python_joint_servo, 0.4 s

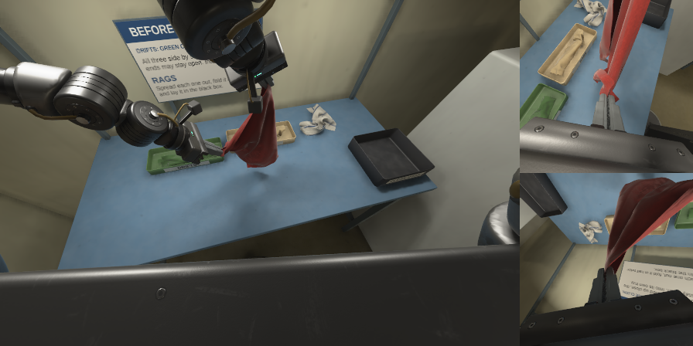R joints 146 -14 -122 105 -69 13 5, 536 -43 434, 62 -32 -72, -5 90 -44, 3. L joints 110 40 -117 132 -34 -14 107, 469 109 261, 29 -55 -78, -92 -40 -6, 2. Torso joints 839. Base. Head -3 57. Camera 120 -3 671, 54 -3 -84, -5 -100 0
right.servo_j([2.542, -0.247, -2.136, 1.835, -1.204, 0.231, 0.091])
right.gripper.move(0.003)
left.servo_j([1.925, 0.704, -2.050, 2.300, -0.597, -0.243, 1.863])
left.gripper.move(0.002)
torso.move(0.839)
base.move(0.000, 0.000, 0.000)
head.move(-0.051, 1.001)

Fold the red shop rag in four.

right.servo_j([2.550, -0.174, -2.109, 2.003, -1.148, -0.045, 0.036])
right.gripper.move(0.005)
left.servo_j([1.853, 0.700, -2.057, 2.295, -0.508, -0.343, 1.823])
left.gripper.move(0.000)
torso.move(0.838)
